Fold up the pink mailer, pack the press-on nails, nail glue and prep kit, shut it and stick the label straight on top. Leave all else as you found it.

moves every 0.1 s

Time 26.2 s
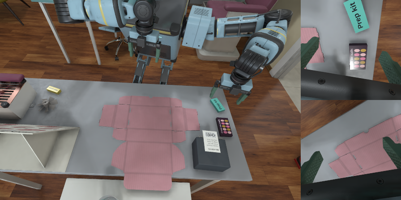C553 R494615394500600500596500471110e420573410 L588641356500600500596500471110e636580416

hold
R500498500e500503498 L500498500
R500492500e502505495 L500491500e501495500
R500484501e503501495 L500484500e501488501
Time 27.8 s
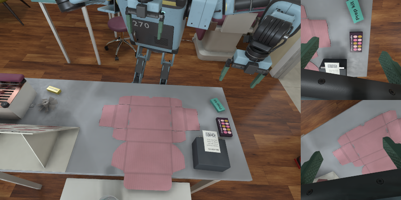C553 R494586394500600499596500471110e424559409 L588612356500600499596500471110e635553417

Re501501499
L500502500
R500500500
hold
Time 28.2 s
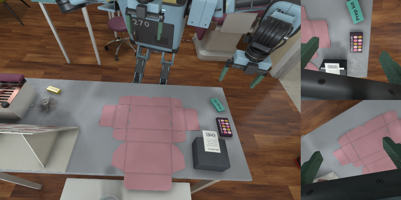C553 R494587394500600500596500471110e424560409 L588613356500600500596500471110e635551417

L500499500
B499500504
B495501516
B489502533
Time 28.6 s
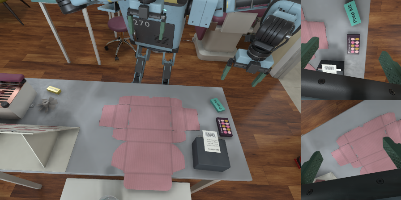C553 R497587394500600500597500474110e426560408 L592613360500600501597500474110e637551420

B484503549
B481503559
B481503560
B482503554
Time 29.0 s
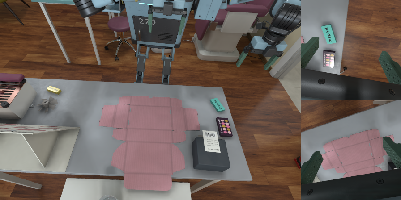C553 R517587402500600500600500492110e443560402 L616613385500600500600500491110e649551449

B486502541
B492501525
hold
hold
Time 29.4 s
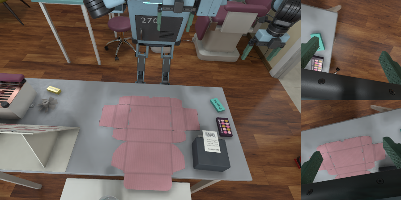C553 R523587405500600500600500498110e452560401 L624613395500600500600500498110e653551466

hold
hold
hold
hold
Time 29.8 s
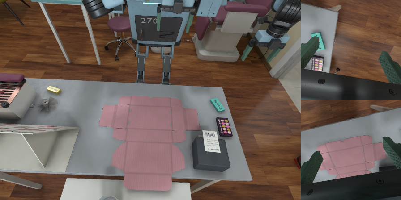C553 R523587405500600500600500498110e452560401 L623613394500600500600500498110e653551465

hold
hold
hold
R502500502501500499500
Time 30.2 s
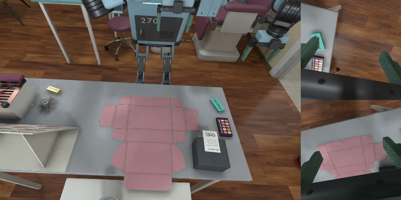C553 R523587405500600500600500498110e452560401 L623613394500600500600500498110e653551465

R503501503502501498500
R505502504503502497500e499499500
R507502506504502496500e498498500
R509502508504503496500e499500500
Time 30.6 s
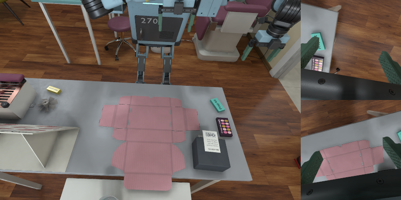C553 R526587407505600505600495495110e451560401 L623613394500600500600500498110e653551465

R510503510506504495500e499501499
R512503512507504494500e497501500
R514503513509505493500e497501499
R515501515510507492500e497501500
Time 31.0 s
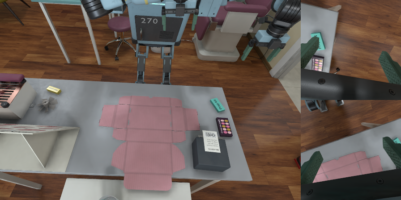C553 R531589413515597517598488486110e451560401 L623613394500600500600500498110e653551465

R516500516511508491500e496504499
R518498517513508491500e497504499
R519498518515510491500e498504499
R521494519516511491500e495501500
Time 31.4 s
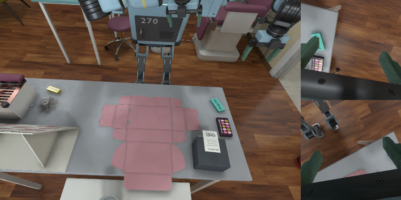C553 R539588421531589533593480469110e449562400 L623613394500600500600500498110e653551465

R521492519518512491500e494501500
R521490518519513491500e496504499
R522487517521514491500e494506499
R522484515523515492500e494502500
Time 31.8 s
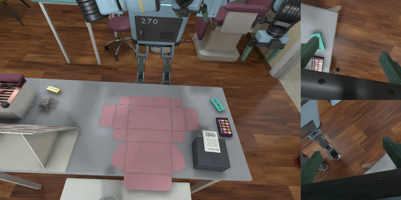C553 R549582429549571550581483444110e447563400 L623613394500600500600500498110e653552465

R522481511524516493500e495502500
R522481507526518493500e495506499
R522477502527519493500e495506499
R521475497529519494500e493503500
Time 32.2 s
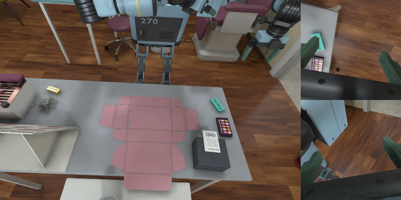C553 R559573432570544557561504421110e445564400 L623613394500600500600500498110e653551465

R521476491531520495500e494503500
R519477484532521496500e493504500
R517479478533522496500e494505500
R515480471534522496500e494504500
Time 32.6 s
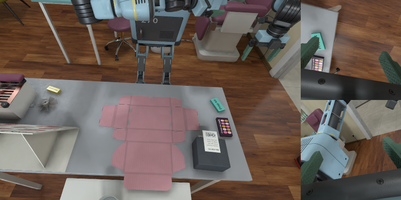C553 R567563424588514545535544418110e442565400 L623613394500600500600500498110e653551465

R512484463536523497500
R509488456537524498500
R505491450538525498500
R501499444540526497500
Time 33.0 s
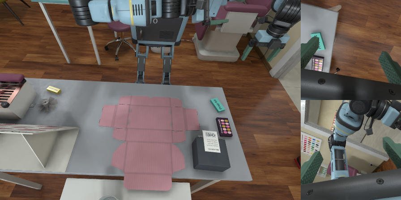C553 R571559404599495512510585448110e440567400 L623613394500600500600500498110e653551465

R495506439542527498500
R490514439542526499500e495505500
R486520443539525499500
R483526448537524500500
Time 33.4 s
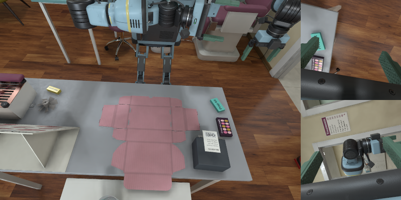C553 R567566378596501471501600506110e438569400 L623613394500600500600500498110e653551465

R480529454536523501500e498503500
R477533459534522502500e498503500
R475537465532520503500e498503500
R471540468531521505500e498503500
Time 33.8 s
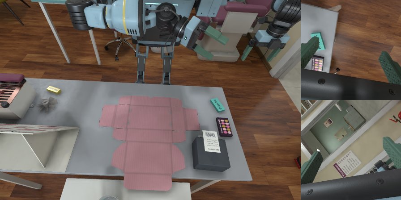C553 R557581360581527449507584554110e436571400 L623613394500600500600500498110e653551465

R466541470528521507500e495502501
R459543472527520509500e494502501
R451545472525519512500e493504501
R442548472523519516500e492506501
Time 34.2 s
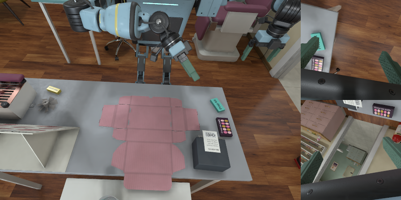C553 R537601347556561444516558580110e433573400 L623613394500600500600500498110e653551465

R434545473521516519500e490507502
R427543476520512520500e489507502
R425538481518509520500e488506503
R427534487517505519500e489507503
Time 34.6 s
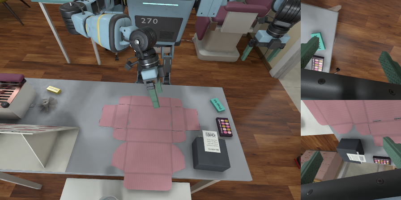C553 R506619337525588459515538591110e428576401 L623613394500600500600500498110e653551465

R434527493516502515500
R440522498515501512500
R445520502515500511500
R451517504514498509500
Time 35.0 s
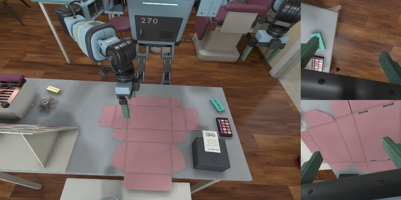C553 R480629335507598480510519598110e423578402 L623613394500600500600500498110e653551465

R457514507513498506500
R462511508512498504500
R466509508511498503500
R471507508510498502500
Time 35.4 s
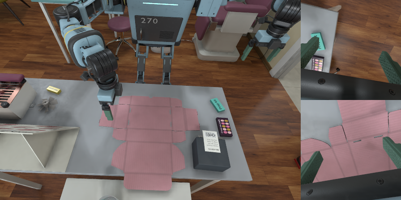C553 R463634338502600498505502600110e420580404 L623613394500600500600500498110e653551465

R476506508509498501500
R481504507507498501500
R485503506506499501500
R489502505504500500500
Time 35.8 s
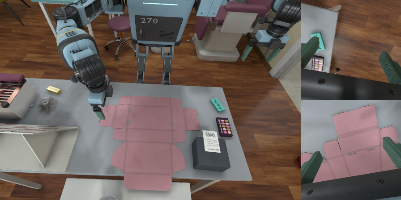C553 R455636341500600509503491600110e418582404 L623613394500600500600500498110e653551465

R493502503503499500500
hold
hold
R500500501
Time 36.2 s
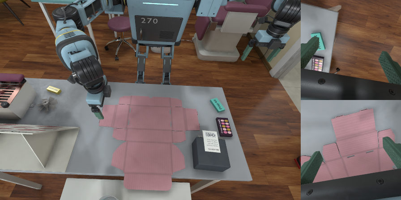C553 R454636342500599511502489599110e418582404 L623613394500600500600500498110e653551465

hold
hold
R500500499
hold
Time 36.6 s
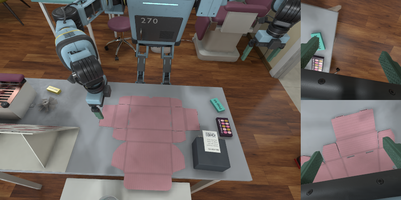C553 R454636342500599511502489599110e418582404 L623613394500600500600500498110e653551465

L502501500500501501500
L503501501500501503500
L504502501499501504500
L505503501499502504500
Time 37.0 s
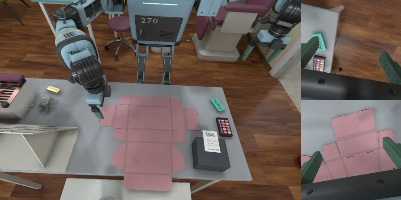C553 R454636342500599511502489599110e418582404 L625614394496600499600504496110e654554466

L505504501499504505500e505512507
L505505501499504506500
L504507501499505508500
L502509500498507509500
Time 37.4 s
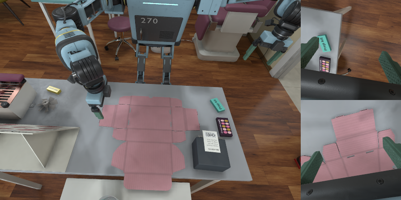C553 R454636342500599511502489599110e418582404 L626616395485599498598515488110e657562469

L500510499498508509500e505525504
L497511498498509510500e503523500
L493511496497511511500e503531497
L489512494496513512500e501536496
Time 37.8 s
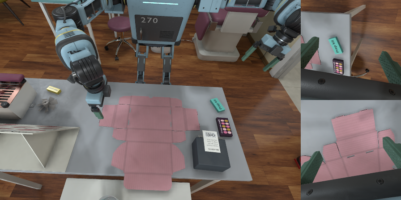C553 R454636342500599510502490599110e418581404 L624621393469595497591529472110e659575470

Re500502499 L485514492495514512500e499536491
L479514489495516512500e496537485
L474510486494517512500e493534479
L470512484494517512500e491532478
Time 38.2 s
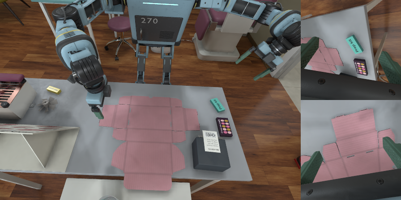C553 R454636342500599510502490599110e418582404 L614627388451587500574542448110e657591464

L467513483495517511500e488530474
L465511481495517509500e485526469
L461510479496516508500e482521465
L458509479496516507500e479517463
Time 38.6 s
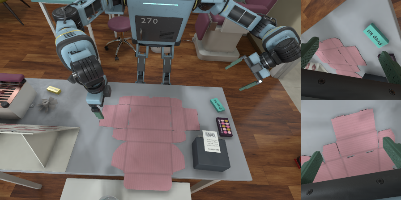C553 R454636342500599511502489599110e418582404 L598631379441580508552546428110e651603450

L456506480496517505500e477511462
L455505480496517503500e475504460
L456503481496516500500e474499461
L458502482496515498500e473494462
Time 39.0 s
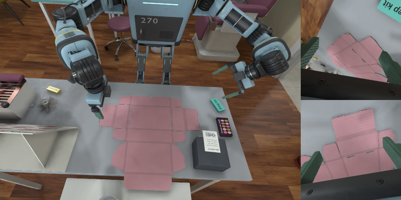C553 R454636342500599511502489599110e418582404 L578633370442579519530543415110e640605432

L459502483496514496500e472489463
L462501484496513494500e472484465
L467499485496512492500e472481468
L471498486496512491500e472478472
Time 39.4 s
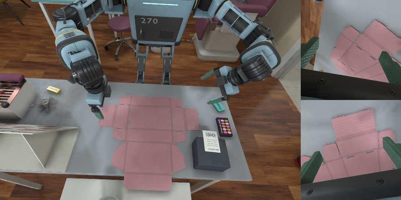C553 R454636342500599511502489599110e418582404 L562633362455586525516535408110e628599416

L474497487495511490500e472476475
L479496488494510489500e473476478
L483495488494510488500e474474481
L487494488495508488500e475474484
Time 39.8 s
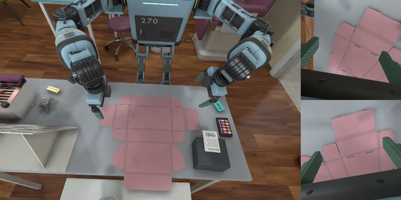C553 R454636342500599511502489599110e418582404 L554631356475594524506526404110e616588406

L490492488494507488500e477474488
L493492489494506489500e480476491
L496491489495506490500e481477493
L498491490495505490500e482480494
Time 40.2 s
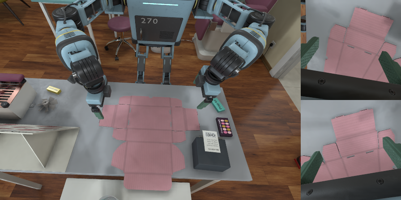C553 R454636342500599511502489599110e418582404 L552628351494598518501518402110e606577401

L498490490495504491500e484481496
L499492492496503492500e486485497
L500492493496502493500e489488498
L501492494497502495500e491487499
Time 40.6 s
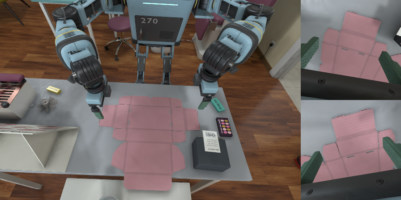C553 R454636342500599511502489599110e418582404 L552624348506599512498512401110e600570399

L501495496498502496500
L501497497
hold
hold
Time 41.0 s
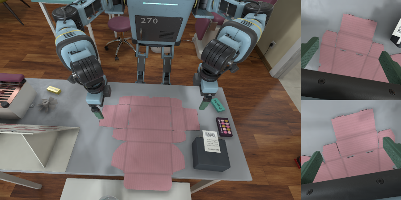C553 R454636342500599511502489599110e418582404 L552623347509599511497511401110e598568399

R501513495500501500460 L499513492499500500460
R501527490499501500460 L499528483499500500460
R500540490500500500460 L499540478500500499460
R499543493500500500465 L500544477500500499467
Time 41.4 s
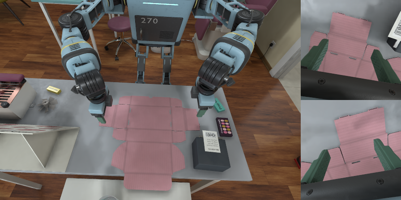C553 R454649338500599511503489599073e422587403 L552636339510599510497511401072e593574397

R500539496 L499547483e479525497
R500532498 L499548489e481524498
R500524499 L500544493
R500521499 L500540496
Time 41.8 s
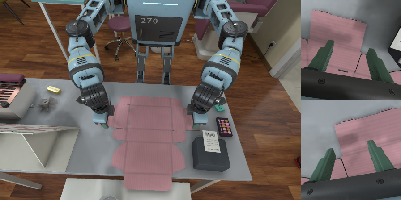C553 R454662337500599510503490599059e426595403 L552656335510599510497511401060e584585396

R500518499 L500531498
R500516500 L500523499
R500509500 L500519499
L500517500
